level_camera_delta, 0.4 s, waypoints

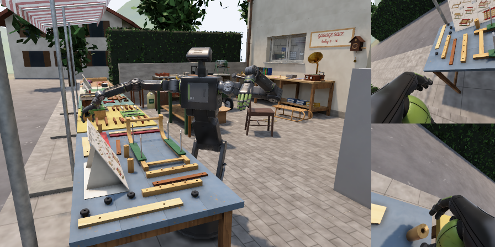R -759 480 1927, 1 100 0, -100 1 -4, 56, tips 15 11 124, 24 82 126, 6 82 126, -10 40 66, -22 39 59. L 331 280 1466, 0 100 0, 47 0 88, 96, tips 15 12 123, 21 -106 124, 4 -106 125, -13 -107 122, -28 -104 102. Base. Camera 592, 0 25 97, 100 0 0

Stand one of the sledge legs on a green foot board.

R500537499500501501476t501520498i499488499m500488498r500500498l501500498 L500500500500500500500 B500500500
